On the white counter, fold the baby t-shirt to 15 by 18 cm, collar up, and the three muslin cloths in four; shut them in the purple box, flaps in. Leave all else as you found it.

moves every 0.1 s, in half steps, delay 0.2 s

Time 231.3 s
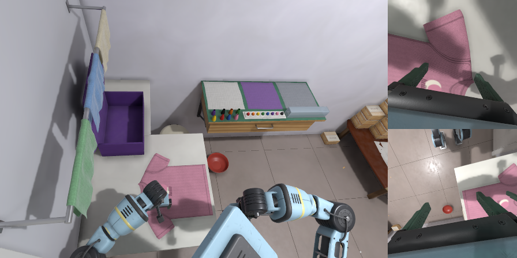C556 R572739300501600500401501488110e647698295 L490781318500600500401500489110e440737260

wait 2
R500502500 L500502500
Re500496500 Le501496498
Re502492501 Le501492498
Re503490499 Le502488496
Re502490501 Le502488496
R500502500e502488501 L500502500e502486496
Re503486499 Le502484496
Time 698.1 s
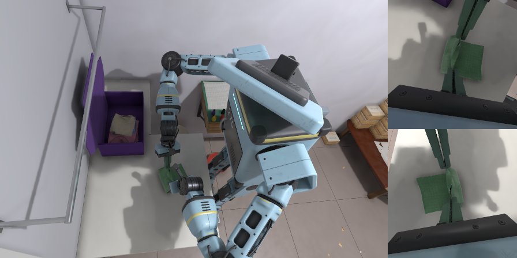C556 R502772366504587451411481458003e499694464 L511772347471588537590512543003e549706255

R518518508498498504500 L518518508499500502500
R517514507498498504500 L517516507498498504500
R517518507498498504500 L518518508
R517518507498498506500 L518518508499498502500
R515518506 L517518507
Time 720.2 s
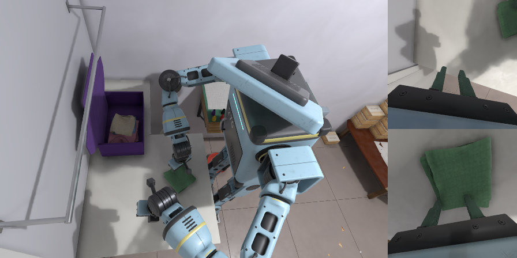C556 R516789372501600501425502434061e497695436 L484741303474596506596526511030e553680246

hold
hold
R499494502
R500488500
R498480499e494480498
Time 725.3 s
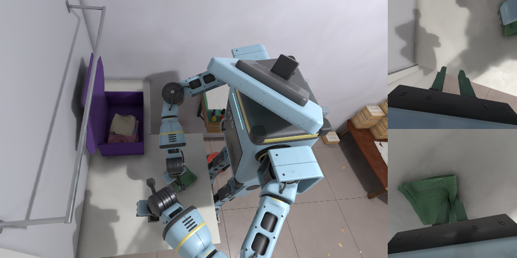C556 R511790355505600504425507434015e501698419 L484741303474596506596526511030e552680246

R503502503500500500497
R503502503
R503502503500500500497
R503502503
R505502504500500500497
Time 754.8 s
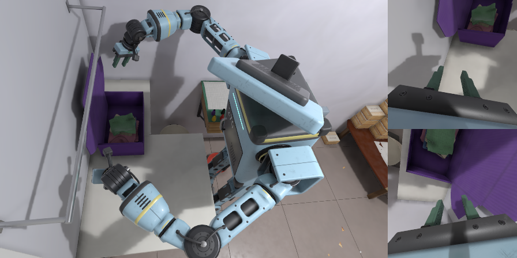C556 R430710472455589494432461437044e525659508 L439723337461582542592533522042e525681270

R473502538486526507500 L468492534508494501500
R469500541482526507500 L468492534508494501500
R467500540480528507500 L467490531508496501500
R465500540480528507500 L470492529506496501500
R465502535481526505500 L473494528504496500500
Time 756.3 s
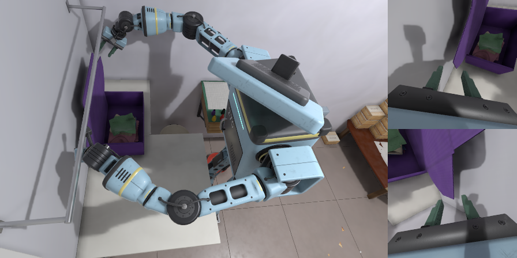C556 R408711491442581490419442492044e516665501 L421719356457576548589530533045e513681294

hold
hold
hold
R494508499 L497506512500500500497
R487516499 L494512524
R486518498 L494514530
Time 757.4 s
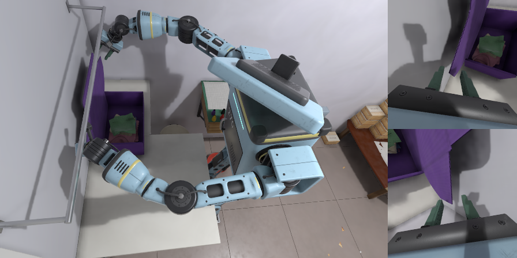C556 R403716491442581490419442492043e512668496 L419723363457576548590530533036e511683302

R494518499 L499504508
R494516499502500501497 L499504506500500500497
R496516500 L498502504
R498512499500500500500 L498502504500500500497
hold
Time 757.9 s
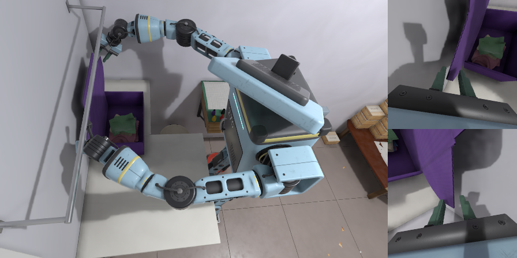C556 R401721490442581490419442492035e510671494 L418724366457576548590530533030e511683305

R500502500 L501500503500500500497
R500500500500500500497
L500500500500500500497
R500500500 L499500502
R500502500 L499500502500500500497
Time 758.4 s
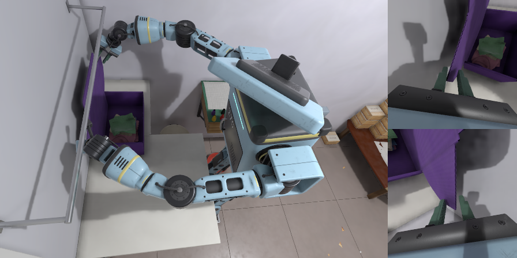C556 R401722490442581490419442492032e510671493 L418724367457576548590530533021e511683305

hold
R500500500500500500497
R500500500
R500500500500500500497
R506500502498506499500 L504500500500494500500
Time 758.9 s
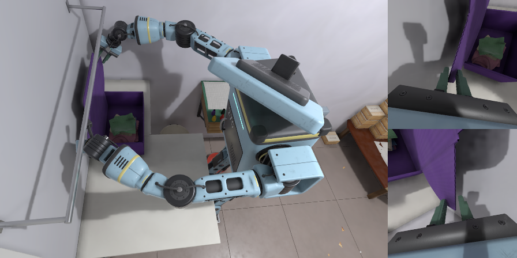C556 R401723490442581490419442492029e510671493 L418724367457576548590530533018e511683305

R510500502497512497500 L511500500500488500500
R517500501496520494500 L514500502500480500500
R522500501493524491500e510476513 L520500504500474500500e503484468
R528500501491528490500e512476514 L524498506500470500500e503478473
R529500499491530490500 L524500506500470500500
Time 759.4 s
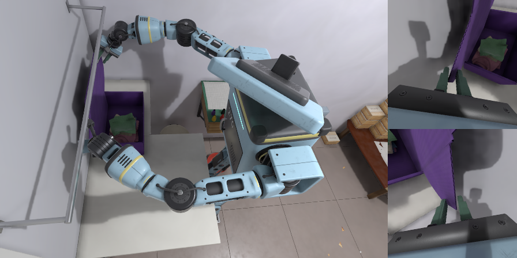C556 R404723490444583494417444502026e511668496 L420725367452576543585530543018e511681300

R528498497491532492500 L522496510500468500500
R528502495491532492500 L524502510501468498497
R527502494489532491500 L522500514501468498508
R525500491488530493500 L520496513500466500490
R524500489489528495500 L520498515502468501497
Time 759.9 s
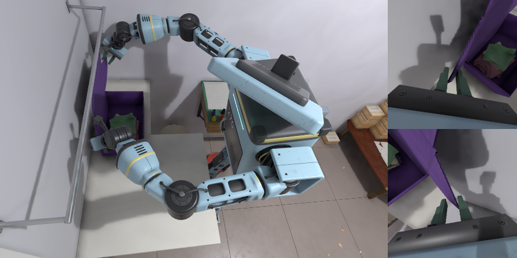C556 R411723490451587502417453531026e514664498 L427725369442577528570530565017e511678298

R524500489489526495500 L517498512502470501500
R519500491491522496500 L513500510500476500508
R509502495495512496500
L501502503498496499500
R498500499500500500500
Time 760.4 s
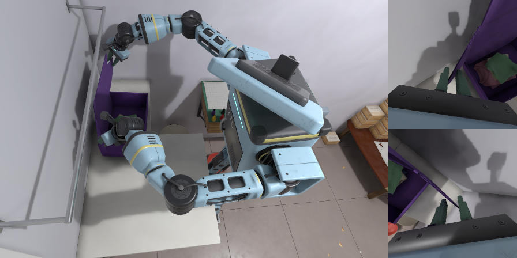C556 R417722488456590505425460553026e516662500 L431724372437576513552529580018e510677302

L498502499500498500500
hold
hold
R500500500 L500500500
R500500500500502500497 L500500500500500500497
R501502498 L499500502500496500496
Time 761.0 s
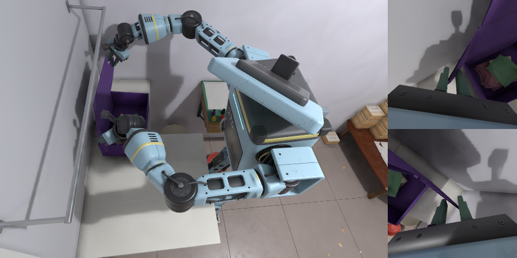C556 R417723487456590505426461554026e516662500 L431724372437577512551529581018e510677303

R500502496498504499500 L499500502500494500500
R499502497498504499497 L499500502500494500500
R500504496498504499496 L500500500499494502500
R501504498498504499500 L500500500499494502500
R501502498497506501497 L499500502500494500500
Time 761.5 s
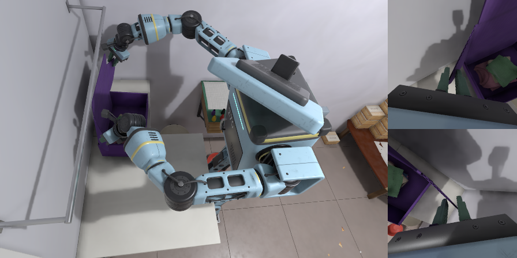C556 R417723487457590506427462556021e516662500 L432724373437577510549529582015e510676304

L499500502500494500500
R498502499499504502496 L499500502500494500500
R498502499497506501500 L499500502
R498502499497506501495 L499500502500496500500
R500502500498506504500 L501500503500494500500
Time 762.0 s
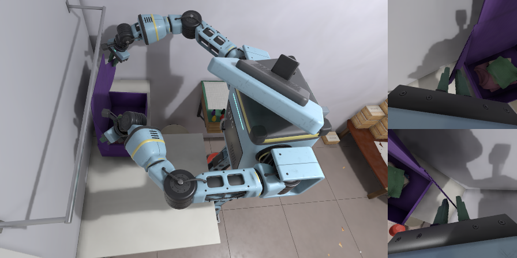C556 R418723486457590506429462559019e516662500 L432724373436577508546529584015e510676305

R499502502498506504500
R499502502497506503500 L502500501499496502500
R500500500497506503495 L502500501499496502500
R500500500498506504500 L502500501500494500500
L502500501
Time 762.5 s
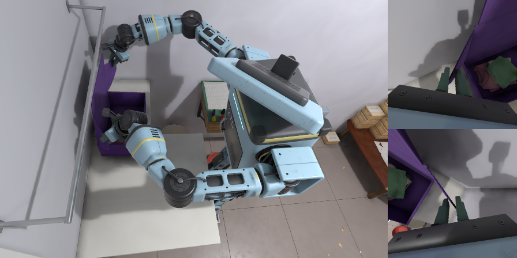C556 R418723486457590505431463562015e516662500 L432724374436576506543529585015e510677306

hold
hold
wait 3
R503500499498502499500 L502500501501498498500
R504500495495504496500 L505500504502498494496
R504500495493506495500 L506498507503496493500
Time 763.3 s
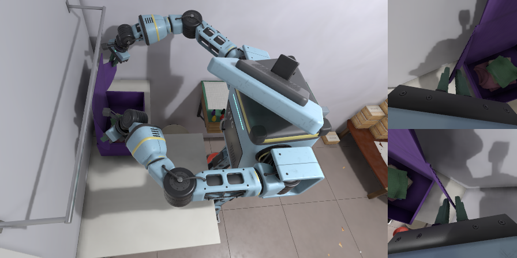C556 R418723486457590505432463563015e516662500 L433724374436577505542529586015e510677307

R502500494492508494496 L505498509505494493506
R502500494490510493505 L505498509505492493500
R503498493490510493500 L505498509506492492505
R502498494491512496500 L505498509506492492500
R505500493489514495500 L504498506506490492500
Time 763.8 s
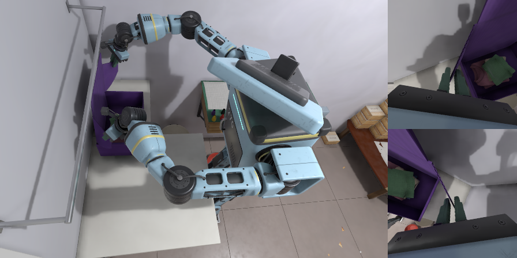C556 R419723484463593501433473570011e515662499 L434724377442581507540522589009e509676309

R504498491489514495500 L506498511508490491500
R502498490488512497505 L505498513508490491505
R502498490486512496500 L505498513508490492500
R503498493486516496505 L504498511508488492500
R501498487488516497500 L503498512508488491500
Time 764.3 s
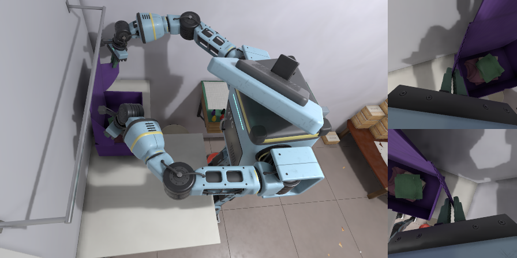C556 R421723482468595494440485579008e514663498 L435723379448585508534512593006e509677312

R501498487489516500505 L503498514510488491505
R501496487488514502500 L503496514509488493500
R504496491488514503505 L503498512508488497505
R505498489488514503500 L504498515505484498500
R507502490489516506505 L504498515503480499500
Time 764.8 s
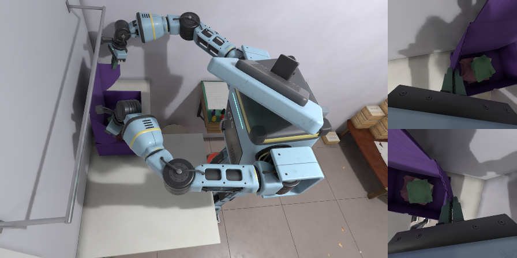C556 R421722478469594487450495586003e514663498 L436723383453587511526502597003e509677316

R508502486490518509500 L504498515502478501500
R508500486492520509500 L503498514503478503500
R506498485493522510500 L501498513502478501500
R504500486493522510500 L501498513502478501500
R504502486494522508500 L501498513502480501500
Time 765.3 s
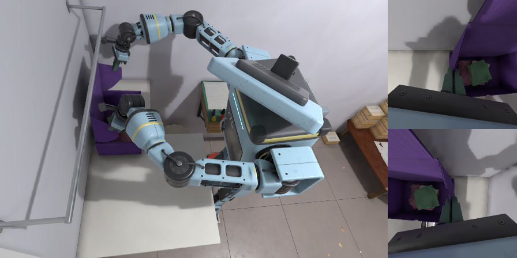C556 R423722475461591487465499594003e518663503 L437723387450587503508501600003e509677323

R503500488498522506500 L501498513502480501500
R503498488498520504500e501486498 L502498512502480501500
R503500488499518502500 L502500512502482501500
R502500490499516502500 L498500510502484501500
R501502492500516500500 L499500508502486501500
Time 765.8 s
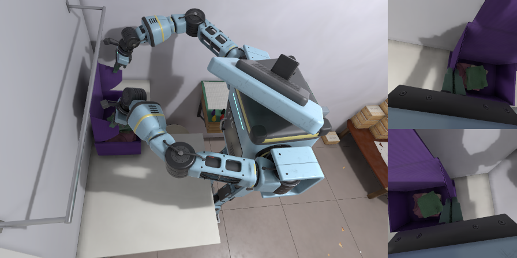C556 R424722471456590492483500599003e519661503 L437722391450586495490500600003e510676331

R501502492500514500500 L501498509500488500500
R501500494500512500500 L499498506499488502500
R500500496502508501500 L500498504
R500500500502504501500
R500500500
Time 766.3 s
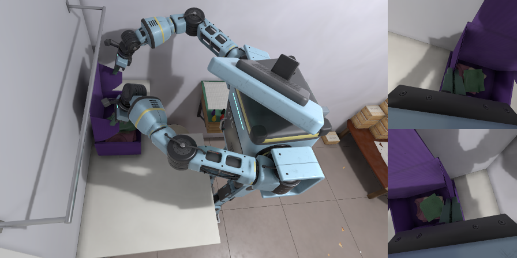C556 R425722469455589497494501600003e518660502 L437723393450586490481500598003e511676336

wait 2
Re499514502
Re499528506
Re501534507
Re500534504
R500500500e501532503
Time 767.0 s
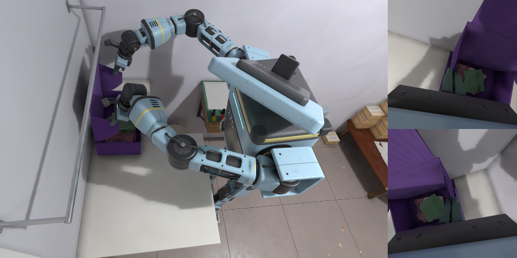C556 R425722469455589497494500600003e519665503 L437723393450586490481500598003e510676336

Re499534502 L500500500
Re499536502
Re500534500
Re500534500
Re499534497
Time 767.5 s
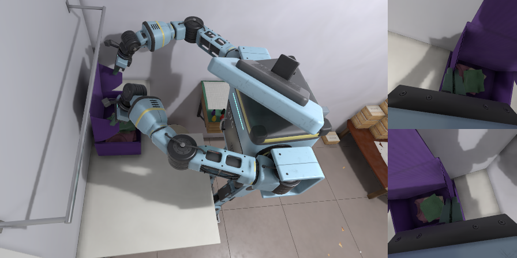C556 R425722469455589497494500600003e519674504 L437723393450586490481500598003e511676336

Re498534495
Re498532495
Re499534493
Re497538492
Re498536490
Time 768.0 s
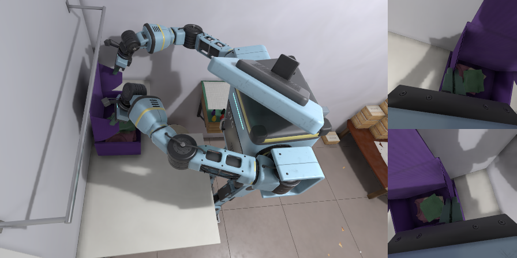C556 R425722469455589497494501600003e519683503 L437723393450586490481500598003e510676336

Re497538488
Re497536486
Re496536483
R501502498e495538482
Re495538481
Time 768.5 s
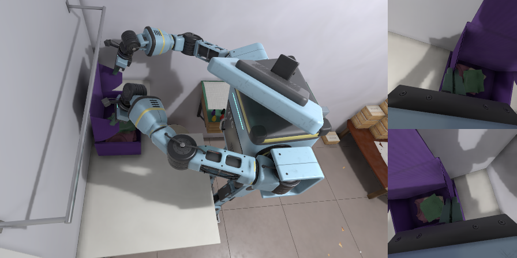C556 R425722469455589497494501600003e518693500 L437723393450586490481500598003e511676336

Re494538478
Re494536473
R498502499e493538471
Re492536468
Re493536466
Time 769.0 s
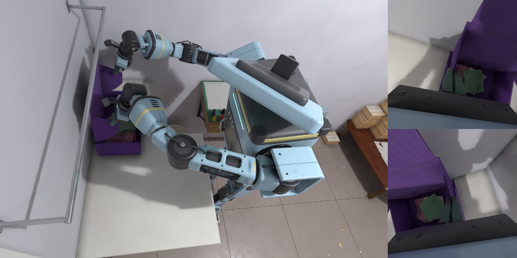C556 R425722469455589497494501600003e517703493 L437723393450586490480500598002e511676336

R503500499e495532472 L502498501499500502500
R504504500501500503500e505526489 L504502500500500504500
R509508499501500507500e514518504 L508506501499500506500
R513508501501500509500 L510506502499500508500
R512506503501500509500 L514506504498500510500
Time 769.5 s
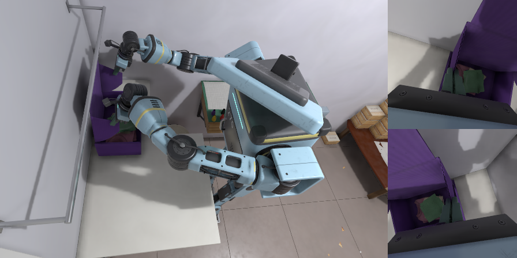C556 R425722469454589497494501600003e517710489 L437723393449585490481500598002e510677335

R513512501501500509500 L514510502498500510500
R514512502500502511500 L513510501500500511500
R517512501500502511500 L513508501499500513500
R516514503500500511500 L514510502497500512500
R517516501499500513500 L516512503497500512500
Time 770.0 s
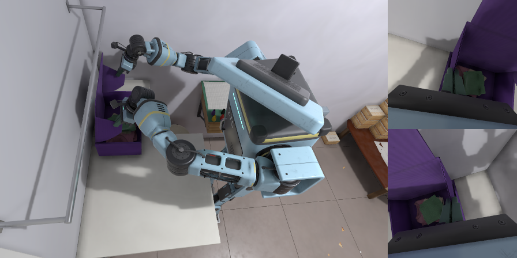C556 R429725470446584496495501600003e525715493 L440726393441580489481499598002e510678331

R517516501499500513500 L516514503497500512500
R519518502499500513500 L516514503499500513500
R519518502499500513500 L516514503499502513500
R519520502499502513500 L516516503497502512500
R517520501499502513500 L516516503498500514500
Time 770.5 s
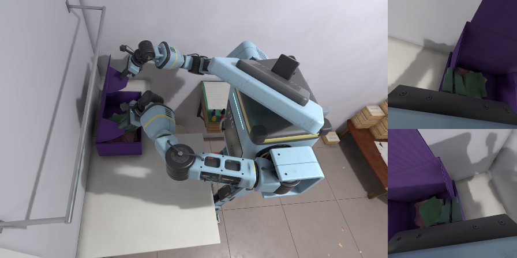C556 R433728470436577495494502600003e535720498 L445730393432572488481498598002e510681328

R517520501498500514500 L516516503498500514500
R517520501500500515500 L514516502498500514500
R515518500499500513500 L513516501499500513500
R513520499499500513500 L512516503497500512500
R511518500499500513500 L510516502496500514500
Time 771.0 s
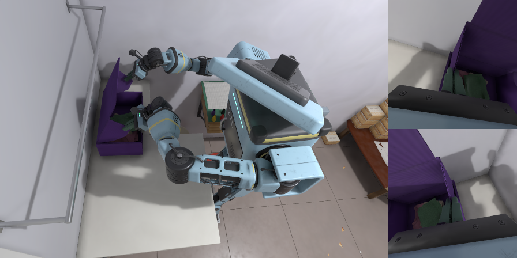C556 R438733471427568494495503600003e546725501 L449734394423562487481497598002e510684328

R511518500499500513500 L510516502498500514500
R511518500500500511500 L510514502499500513500e499500506
R509518499500500511500 L509512504497502512500e500494511
R509518499498500510500 L507512503497502512500e501494513
R509514499498500510500 L507512503498500510500e502496512
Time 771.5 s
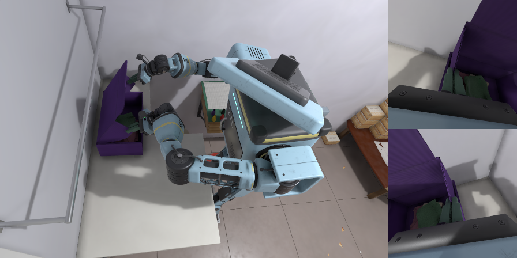C556 R441737471419558493494504600002e555729501 L451739394416553486482497598002e510686330

R507514499501500509500 L507512503498500510500e502502510
R507514499501500509500 L506510502499500508500
R505512498499500506500 L506508502499500508500
R503510499500500504500 L504508502498500506500
R503508499 L502504501498502504500
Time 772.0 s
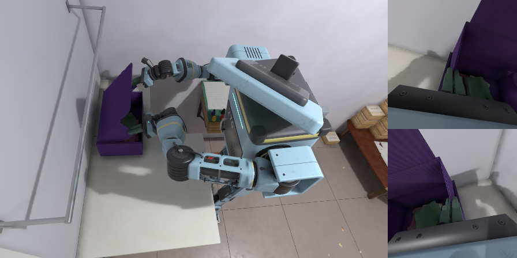C556 R443740472414551493494504600003e561733500 L453742394412545485482496598002e511687332

R501504498500500500500
hold
hold
L499500502500500500511
hold
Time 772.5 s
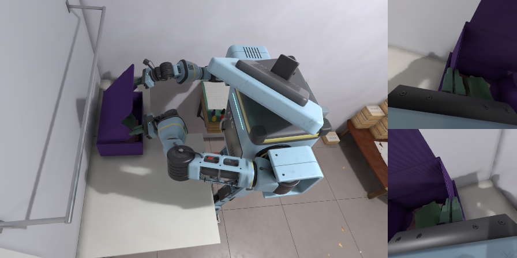C556 R443741471413549492494505600003e562733499 L453743394411543486482496598002e511688332

R500502500
hold
L500500500500500500513
hold
hold
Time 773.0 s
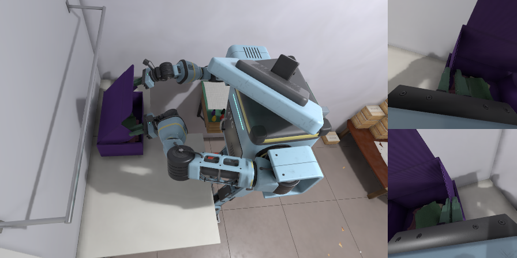C556 R443741471413549492494504600002e562733499 L453743395411543486482496598021e511688333

hold
L502498501
L508496501
L517492501
L525488502503502499500
L528484501503500497500e496478494
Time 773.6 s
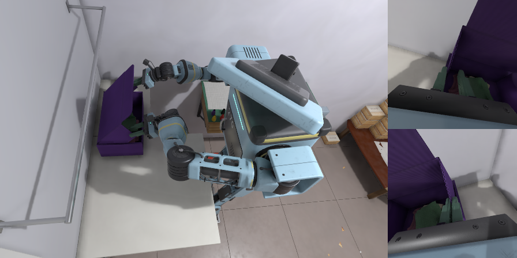C556 R443741471413549492494504600002e562733499 L455742395411543486482496598027e511687332

L528484501504500495500e495476496
L526484500506500496503e497480492
L519486495509500495500e496482485
L514486493511500494500e494480478
L514490488516502489500e495486467
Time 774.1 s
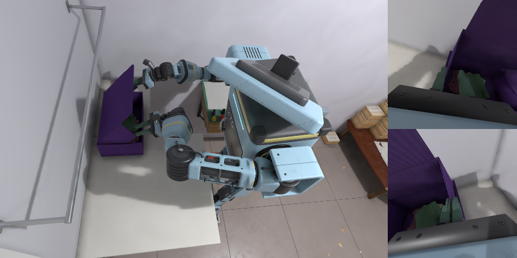C556 R443741471413549492494504600002e562733499 L462737395412546489483491598030e510682330

L514488487521502487500
L512486483525502487500
L512490483527502483503
L510488482527502483500
L509486484527502483500
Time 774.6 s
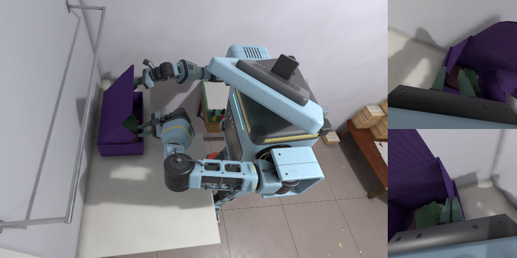C556 R443741471413549492494504600002e562733499 L466734391418558501482474595033e509680317

L506486485527504483500
L503484488527504483500
L499484491526504485500
L499484493526504485503e511498450
L497484492527504483500
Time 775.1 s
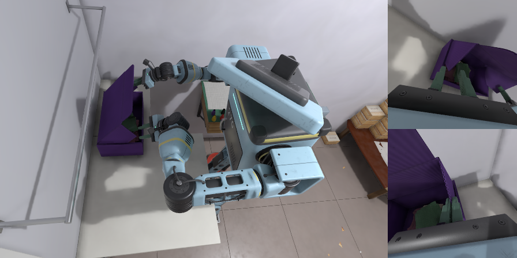C556 R443741471413549492494504600002e562733499 L467730387428567519480454587033e511681301

L495480491527504483500
L495480491529504482500
L494480493529504482500
L492478492530504480500
L490478493530502480500
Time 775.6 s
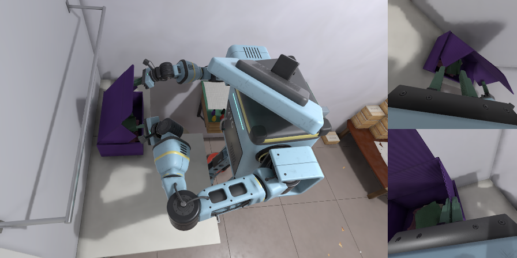C556 R443741471413549492494504600002e562733499 L466725385440570539474437573036e515682288

L490480493530502480500e517502466
L491480496529504482503e515502470
L489478495529504482500e514506473
L489482495530502480500e513512475
L491484496529502482500e512512481
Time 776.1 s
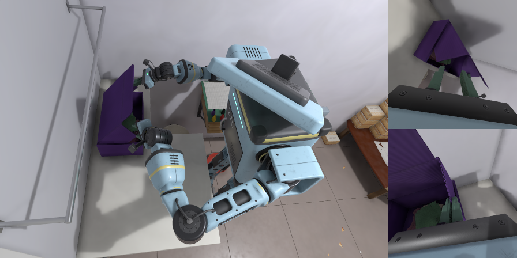C556 R443741471413549492494504600002e562733499 L464719384454566560463425554039e519683280

L492484499529502484500
L490486498529502484500
L489488500529502482500
L488488502529504482500
L488488503529504482500
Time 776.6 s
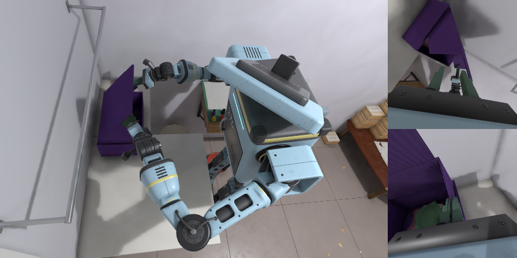C556 R443741471413549492494504600002e562733499 L461715383465554577451420534039e522688276

L487488505532504481500
L489488506532502481500
L489490506529502482500
L489490506529504482500
L491492507529504482500
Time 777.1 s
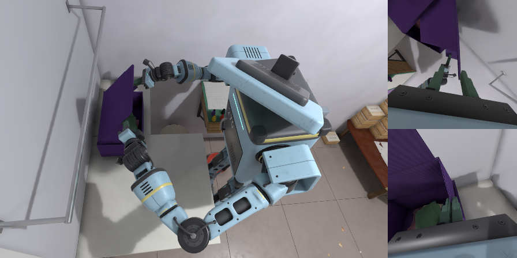C556 R443741471413549492494504600002e562733499 L458711384475535590438423513039e524699279

L492494508526502485500
L494496508523502486500
L496496509521502487500
L497498512517502490500
L499498513515502491500
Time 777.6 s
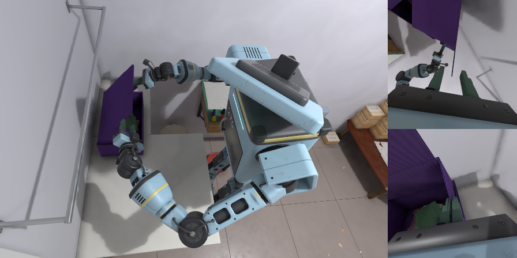C556 R443741471413549492494504600002e562733499 L456709386481515597427431497039e526710285

L500500515512500492500
L498500514509500493500
hold
hold
hold
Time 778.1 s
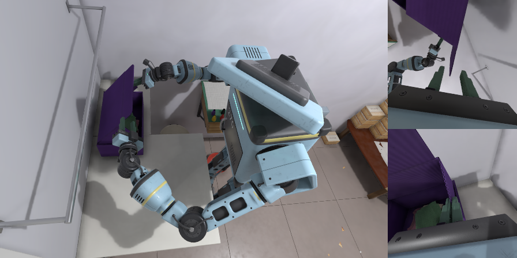C556 R443741471413549492494504600002e562733499 L455709390483507598423437491039e526714289

L497502512500500500496
L496502524500500500493
L495500531
L497500527500500500497
L499500523
L498500521500500500497
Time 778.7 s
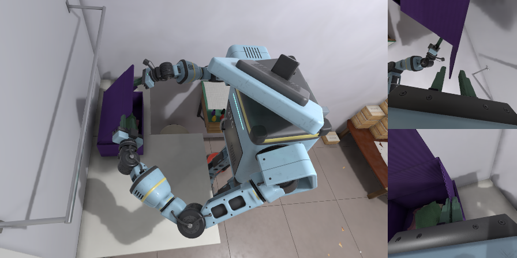C556 R443741471413549492494504600002e562733499 L455709394483507598423437491029e524714293

L497500518
L496502514500500500497
L498500510
L499500506
hold
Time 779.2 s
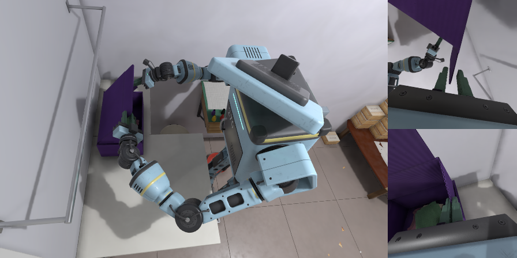C556 R443741471413549492494504600002e562733499 L454710399483507598423437491023e523714297

hold
L500500500500500500494
hold
L500500500500500500494
hold
